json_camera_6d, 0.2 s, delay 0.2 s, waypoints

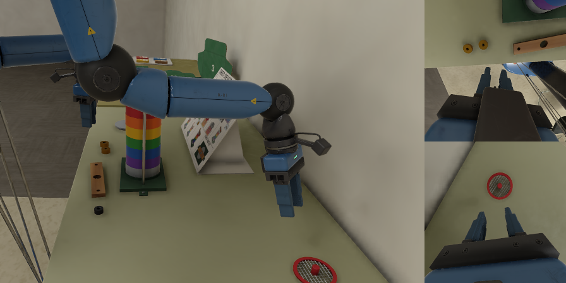R 167 135 740, 19 96 21, -53 28 -80, 42. L -378 -62 1074, -9 92 39, -5 38 -92, 22. Base. Camera 513, 9 -92 -38
{"right": {"position": [0.167, 0.135, 0.740], "rotation": [0.823, -0.045, -0.566, -0.533, 0.280, -0.798], "gripper": 0.042}, "left": {"position": [-0.378, -0.062, 1.074], "rotation": [0.994, 0.106, -0.013, -0.052, 0.382, -0.923], "gripper": 0.022}, "base": [0.000, 0.000, 0.000]}

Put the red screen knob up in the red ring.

{"right": {"position": [0.215, 0.198, 0.705], "rotation": [0.823, -0.049, -0.566, -0.533, 0.280, -0.798], "gripper": 0.042}, "left": {"position": [-0.377, -0.061, 1.074], "rotation": [0.994, 0.106, 0.001, -0.040, 0.381, -0.924], "gripper": 0.022}, "base": [0.000, 0.000, 0.000]}
